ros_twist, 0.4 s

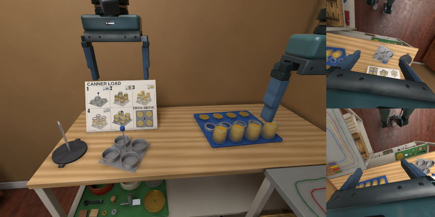R 335 -246 428, 0 0 -100, 0 100 0, 110. L 477 92 456, 0 0 -100, 0 100 0, 110. Base. Head -1 29. Camera 119 -1 559, 87 -2 -48, -2 -100 0

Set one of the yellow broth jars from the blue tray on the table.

right_twist: {linear: {x: 0.000, y: 0.000, z: 0.000}, angular: {x: 0.00, y: 0.00, z: 0.00}}
right_gripper: {position: 0.110}
left_twist: {linear: {x: 0.000, y: 0.000, z: 0.000}, angular: {x: 0.00, y: 0.00, z: 0.00}}
left_gripper: {position: 0.110}
cmd_vel: {linear: {x: 0.087, y: -0.098}, angular: {z: 0.201}}
head: {pan: 0.00, tilt: 0.00}
